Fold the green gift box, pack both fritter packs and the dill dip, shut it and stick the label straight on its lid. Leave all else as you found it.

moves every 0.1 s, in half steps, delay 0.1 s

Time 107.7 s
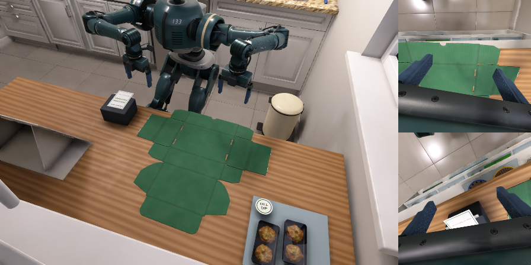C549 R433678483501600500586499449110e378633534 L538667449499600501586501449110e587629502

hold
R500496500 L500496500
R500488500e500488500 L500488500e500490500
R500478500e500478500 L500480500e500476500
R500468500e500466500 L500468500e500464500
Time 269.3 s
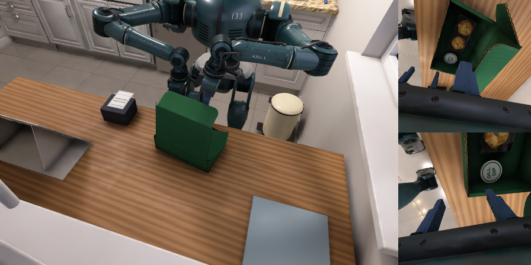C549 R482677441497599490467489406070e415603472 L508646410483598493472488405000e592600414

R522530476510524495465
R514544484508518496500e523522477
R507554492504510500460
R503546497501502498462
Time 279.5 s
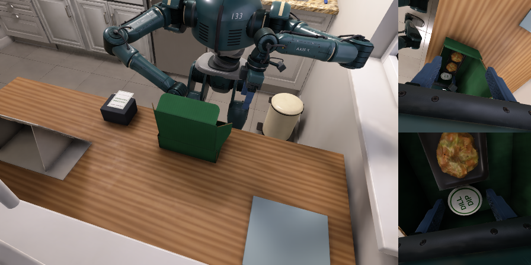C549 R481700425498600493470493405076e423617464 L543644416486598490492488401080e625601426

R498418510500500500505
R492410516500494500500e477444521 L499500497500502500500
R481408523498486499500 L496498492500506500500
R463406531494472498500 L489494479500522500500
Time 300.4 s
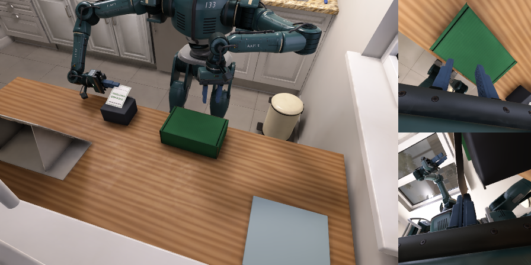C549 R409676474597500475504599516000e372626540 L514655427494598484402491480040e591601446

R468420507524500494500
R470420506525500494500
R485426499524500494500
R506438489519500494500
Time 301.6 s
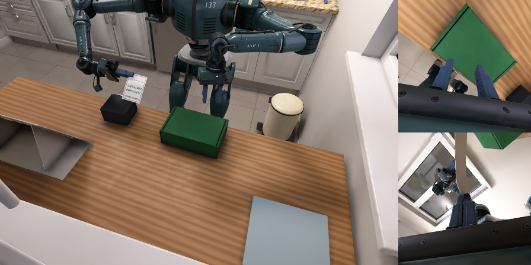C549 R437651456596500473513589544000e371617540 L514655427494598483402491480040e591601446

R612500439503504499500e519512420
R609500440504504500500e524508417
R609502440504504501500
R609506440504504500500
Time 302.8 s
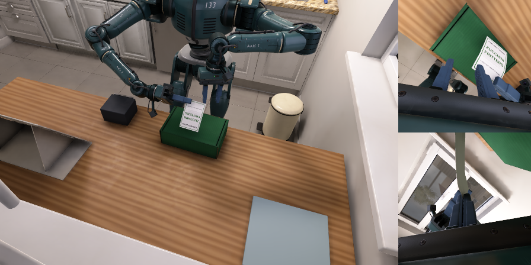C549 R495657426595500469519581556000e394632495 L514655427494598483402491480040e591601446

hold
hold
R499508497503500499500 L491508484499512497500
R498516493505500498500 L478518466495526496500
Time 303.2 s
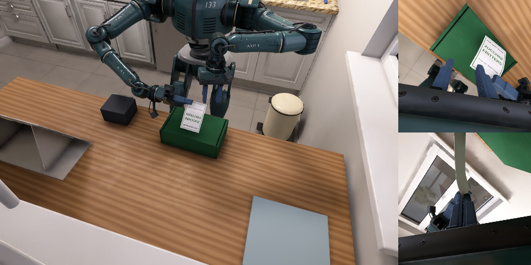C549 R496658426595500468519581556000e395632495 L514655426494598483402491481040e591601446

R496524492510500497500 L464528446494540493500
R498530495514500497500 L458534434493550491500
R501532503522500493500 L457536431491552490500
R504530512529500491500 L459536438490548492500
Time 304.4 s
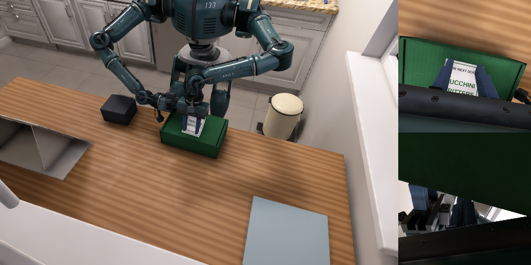C549 R497671430595500469527553581000e397638495 L495681411493597479405500532040e571612439

Re500496500 L500510500e500508500
hold
hold
hold
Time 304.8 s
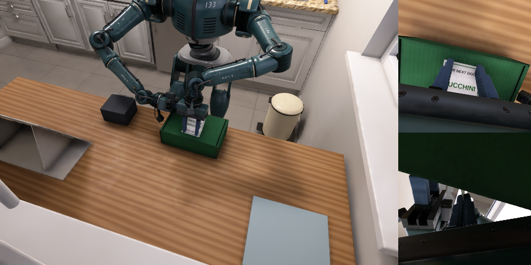C549 R497670430595500468527553580000e397637495 L495683411493597479405500531040e570614439

hold
hold
hold
hold
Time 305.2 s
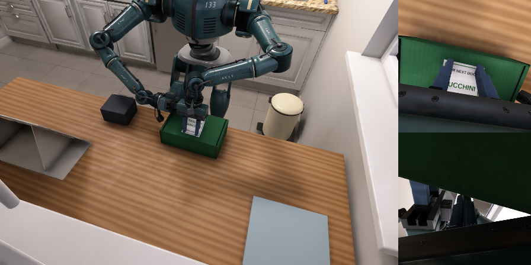C549 R497671430595500468527553580000e397637495 L495683411493597479405500532040e570614439

hold
L502502501
L502504501
L500506500
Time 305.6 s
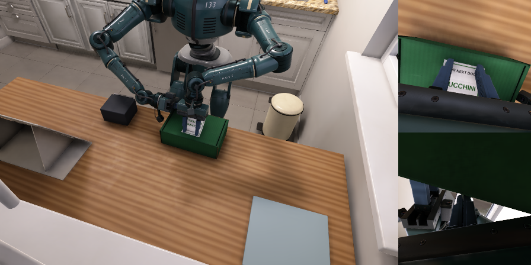C549 R497671430595500468527553580000e397637495 L495683411493597479405500532040e570614439

L501506498
L500508500
hold
hold
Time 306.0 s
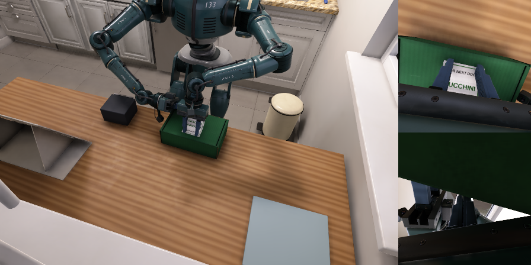C549 R497671430595500468527553580000e397637495 L495684411493597479405500532040e571614439

hold
R501498503500500500512
hold
hold
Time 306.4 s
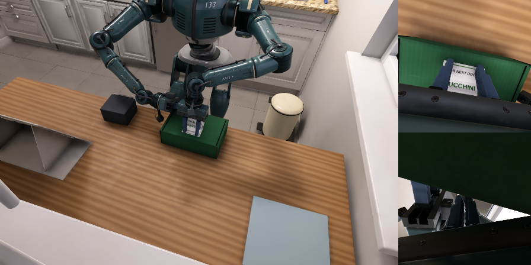C549 R497671430595500468527553580010e397637495 L495684411493597479405500532040e571614439

hold
hold
hold
R496500500
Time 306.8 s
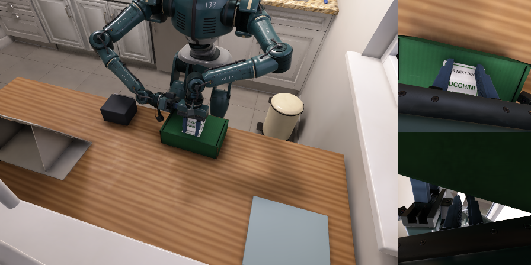C549 R497671430595500468527553580012e397637495 L495684411493597479405500532040e571614439

R492500504497500501500
R483496511490500503500
R472492519483500505500
R475494527476502513500
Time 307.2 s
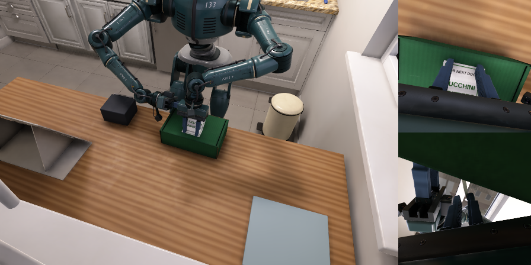C549 R494670432595500468526557578012e395637496 L495684411493597479405500532040e571614439

R492498527472508524500
R511502528470512534500
R525508526470516540500
R533510525471518545500
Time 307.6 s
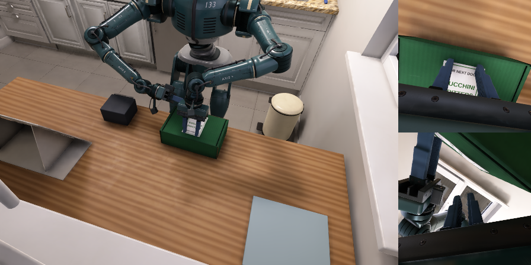C549 R494670437591512461517576563012e389636503 L495684411493597479405500532040e571614439

R535510526471518545500
R533510525469518544500
R533510525468518546500
R532512524471518543500
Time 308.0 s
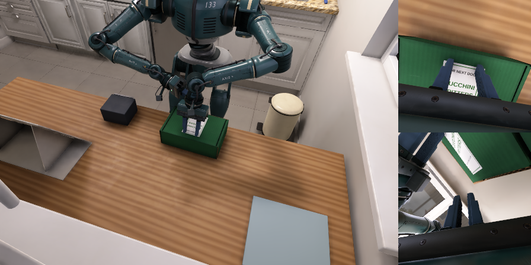C549 R501672443578529445496590543012e391644506 L495684411493597479405500532040e571614439

R528516521474516537500
R522528516481514529500
R513544511489508517500
R507558509495504507500
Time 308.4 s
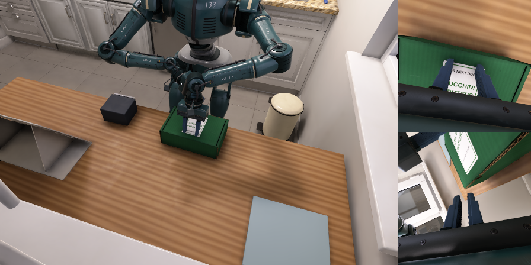C549 R507677448563537432477593529012e399654504 L495684411493597479405500532040e571614439

R502564505
R500554500500500500500
R497538490
R495522485
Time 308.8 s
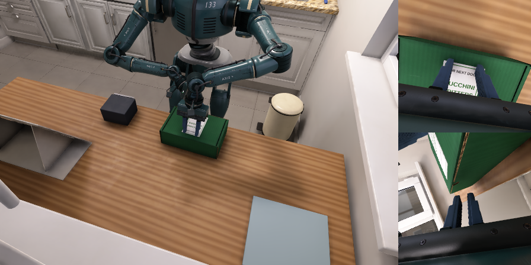C549 R507689448561537430475593528012e402661509 L495684411493597479405500532040e571614439

R495512485
R495504490
hold
R499500497
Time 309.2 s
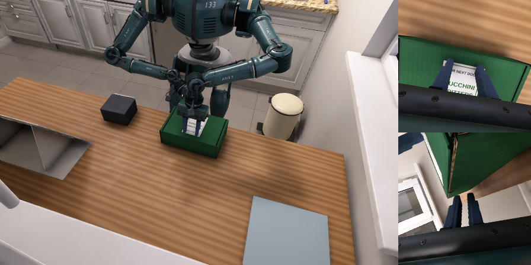C549 R506691446562537431475593528012e402662509 L495684411493597479405500532040e571614439

hold
hold
L501504503
L504504508
L506506519
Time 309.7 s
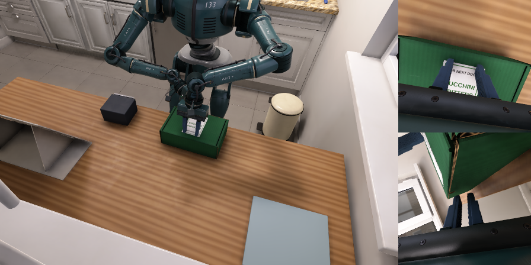C549 R506691446561537431475593528012e402662509 L495684411493597479405500531040e571614439

L510506529
L513508535
L512508536
L514508537
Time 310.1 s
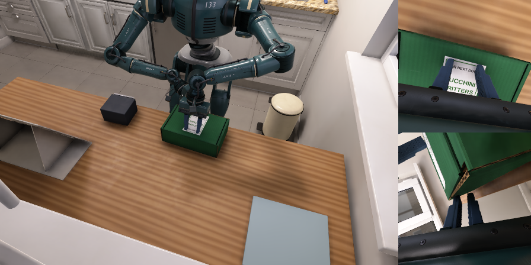C549 R507691446562537431475593528012e402662509 L497684416492597478405500531040e573614439

L513508539
L513508539
L513508539
L513508539
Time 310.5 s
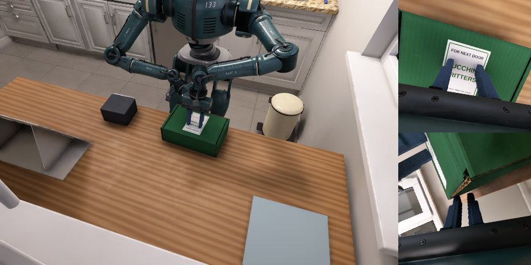C549 R507691446562537431475593528012e402662509 L499684423492597478405500531040e576615440

L513508539
L511506538
L512506536
L512504532
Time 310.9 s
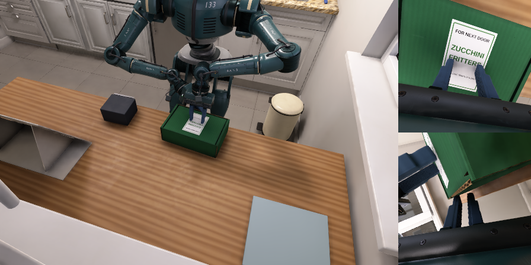C549 R507691446562537431475593528012e402662509 L502685430493597478405500531040e579615440

L509504527
L505504517
hold
L501504503
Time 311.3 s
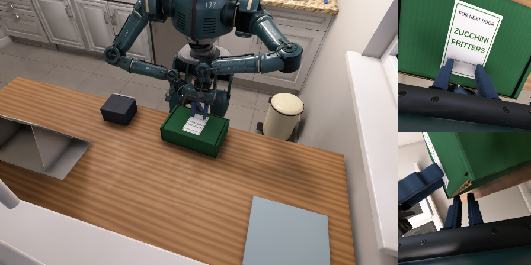C549 R506691446562537431475593528012e402662509 L503685435493597478405500531040e580615441

hold
hold
R495496509 L500492500
R489488517500500500540 L500478500
R482478525500500500540 L504456495
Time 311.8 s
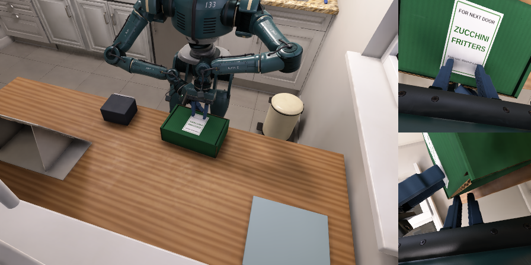C549 R506691446562538431475593528012e402662510 L504685436493598479405500531040e580615441

R473470526500500500540 L514442492499496502540
R470464523500500500540 L538438478499490504500
R467460515500500500537 L564440466500486504500
R468458512 L582440458500482504500
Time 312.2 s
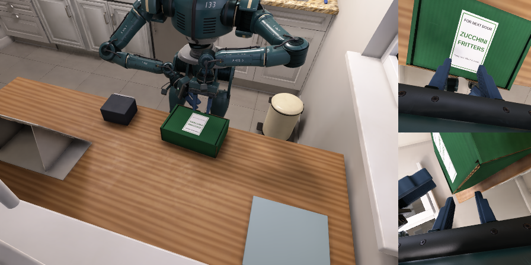C549 R501685451561538431475593528042e396658513 L507674434493597478404499528052e585610443

R468458512 L589440454500480504500
R466458511 L590442452500480504500
R469462510 L593442451500480504500
R478472507 L590440452499480504500e562482553
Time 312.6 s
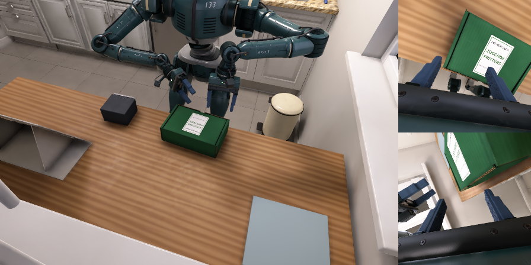C549 R493676454561538431475593528070e388650516 L525661425492597477401495515080e603606453

R485482505 L589442454499480504500
R493492502 L571454464501482503500
R498496499 L548470475501488503500
L524484486
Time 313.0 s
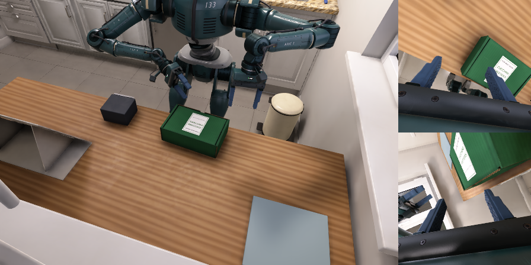C549 R490671455562537431475593528070e385646518 L543649416492597476400492501080e614604463

hold
hold
hold
hold
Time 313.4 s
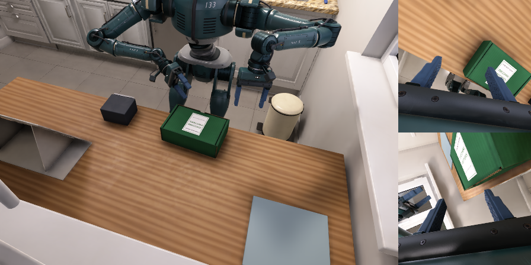C549 R490671455562537431475593528070e385646517 L546647414491597476400491499080e615604464

hold
L498502499
hold
L500502500
hold
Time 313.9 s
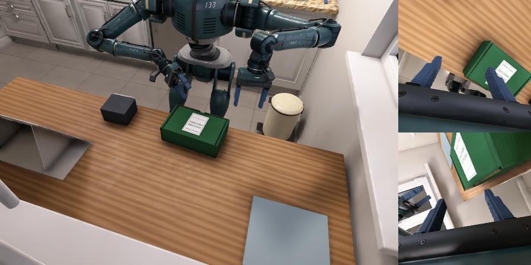C549 R490671455562537431475593528070e385646517 L546648414491597476400491499080e615604464

hold
hold
hold
hold
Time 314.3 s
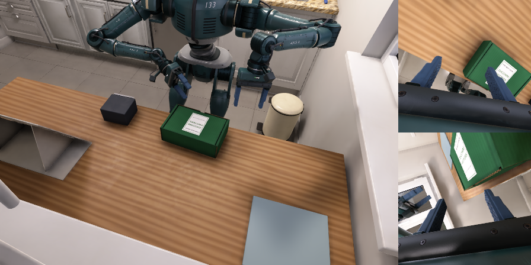C549 R490671455562537431475593528070e385646517 L546648414491597476400491499080e615604464

hold
hold
hold
hold
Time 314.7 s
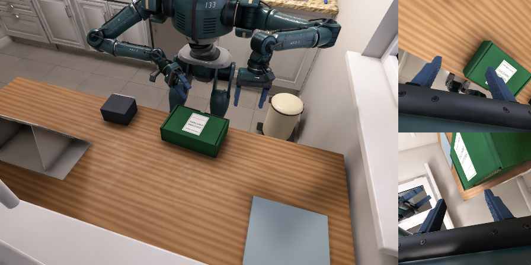C549 R490671455562537431475593528070e385646517 L546648414491597476400491499080e615604464

done
